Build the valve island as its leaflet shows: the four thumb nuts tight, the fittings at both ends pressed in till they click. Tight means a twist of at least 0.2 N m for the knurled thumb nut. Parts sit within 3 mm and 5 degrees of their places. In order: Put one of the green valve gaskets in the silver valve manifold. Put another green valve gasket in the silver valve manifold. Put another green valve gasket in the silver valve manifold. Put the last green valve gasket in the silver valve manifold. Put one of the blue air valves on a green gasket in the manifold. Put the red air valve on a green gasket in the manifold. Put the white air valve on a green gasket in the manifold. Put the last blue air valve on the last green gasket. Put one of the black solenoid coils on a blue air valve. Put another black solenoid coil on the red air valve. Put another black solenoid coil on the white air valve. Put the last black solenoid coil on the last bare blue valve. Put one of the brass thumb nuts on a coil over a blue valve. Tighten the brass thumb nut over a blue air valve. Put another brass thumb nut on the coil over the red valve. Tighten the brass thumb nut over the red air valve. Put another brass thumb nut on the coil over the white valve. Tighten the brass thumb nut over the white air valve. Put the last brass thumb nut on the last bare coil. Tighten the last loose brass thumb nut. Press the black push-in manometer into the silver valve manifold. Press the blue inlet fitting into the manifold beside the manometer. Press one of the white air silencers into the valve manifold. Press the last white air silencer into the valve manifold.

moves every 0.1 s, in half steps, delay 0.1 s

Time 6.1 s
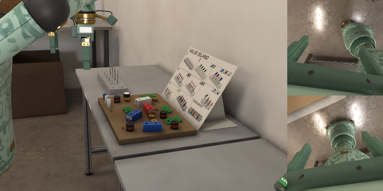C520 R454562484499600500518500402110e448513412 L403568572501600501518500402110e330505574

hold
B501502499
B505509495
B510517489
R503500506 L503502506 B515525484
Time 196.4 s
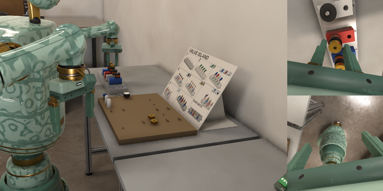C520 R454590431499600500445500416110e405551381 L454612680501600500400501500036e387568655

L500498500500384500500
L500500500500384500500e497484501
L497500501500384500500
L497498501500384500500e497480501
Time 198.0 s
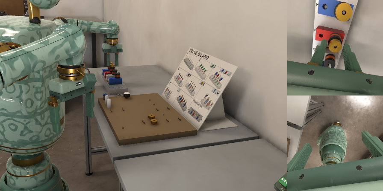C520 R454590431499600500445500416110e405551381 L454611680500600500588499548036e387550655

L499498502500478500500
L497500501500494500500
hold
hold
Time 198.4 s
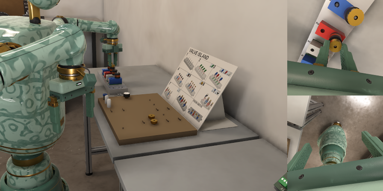C520 R454590431499600500445500416110e405551381 L454611680501600500579499561024e387550655

hold
L498500499502550501500
L498500499502600501500e497518501
L497500501500616500500
L499500502500616500500
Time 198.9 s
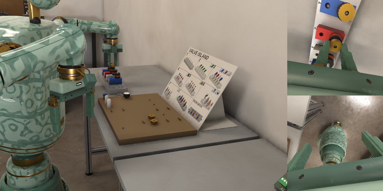C520 R454590431499600500445500416110e405551381 L454611680501600500599499517024e386553655

L499500502500616500500e502518501
L500500500500616500500
L500500500500618500500e502524501
L500500500500618500500
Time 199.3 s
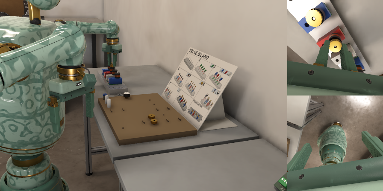C520 R454590431499600500445500416110e405551381 L454611680501600500575499434024e386557655

L502500501500616500500e500520500
L503500499500616500500
L503500499502616501500e504522501
L501500498500616500500
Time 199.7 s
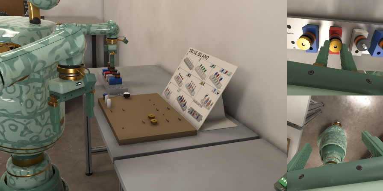C520 R454590431499600500445500416110e405551381 L454611681501600500496500400024e386562655

L502500497500618500500
L502500497500618500500e502518501
L502500497500616500500
L501500496500616500500e502522497
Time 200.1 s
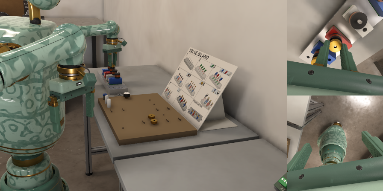C520 R454590431499600500445500416110e405551381 L454612681501600500419501441024e387565655

L501500496500618500500
L501500496498616499500e504522498
L499500494498616499500e508526498
L499500494500616500500
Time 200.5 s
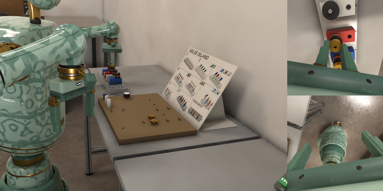C520 R454590431499600500445500416110e405551381 L454612681501600500403501525024e388570655

L499500494500618500500e507524497
L498500496499618502500
L498500496499616502500e509524497
L498500496499610502500
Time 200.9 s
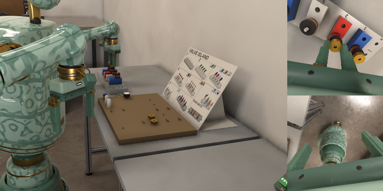C520 R454590431499600500445500416110e405551381 L454612681501600500459500591024e389575654

L498500496500582500500
L497500498500550500512e504512498
L497500498499524502500
hold
